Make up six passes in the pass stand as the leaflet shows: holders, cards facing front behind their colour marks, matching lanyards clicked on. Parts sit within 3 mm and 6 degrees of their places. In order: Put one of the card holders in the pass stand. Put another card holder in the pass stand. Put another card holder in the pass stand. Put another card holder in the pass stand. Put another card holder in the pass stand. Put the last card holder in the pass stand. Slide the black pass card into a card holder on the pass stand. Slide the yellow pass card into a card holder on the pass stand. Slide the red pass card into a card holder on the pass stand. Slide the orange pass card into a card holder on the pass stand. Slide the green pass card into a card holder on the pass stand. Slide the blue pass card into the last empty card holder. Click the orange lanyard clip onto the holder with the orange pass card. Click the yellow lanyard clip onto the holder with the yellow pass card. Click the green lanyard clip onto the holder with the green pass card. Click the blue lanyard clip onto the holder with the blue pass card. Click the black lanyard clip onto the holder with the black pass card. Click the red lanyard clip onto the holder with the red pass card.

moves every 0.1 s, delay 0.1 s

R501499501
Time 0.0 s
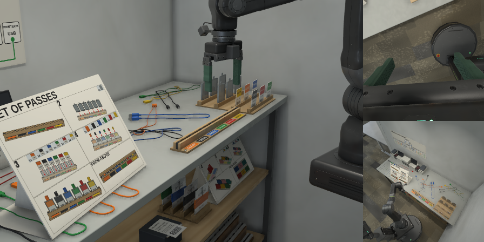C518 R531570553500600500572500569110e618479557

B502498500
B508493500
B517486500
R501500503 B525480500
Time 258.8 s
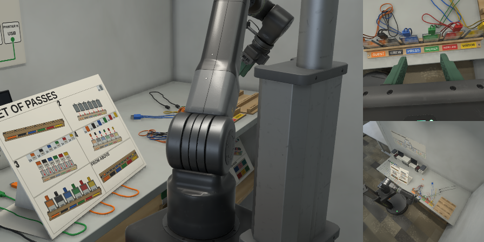C518 R550575614451582530552500585060e536492519

hold
hold
hold
hold
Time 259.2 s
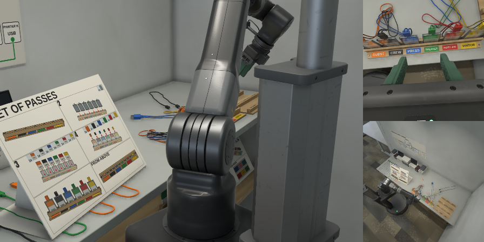C518 R549575614451582530552500585060e536492519

done
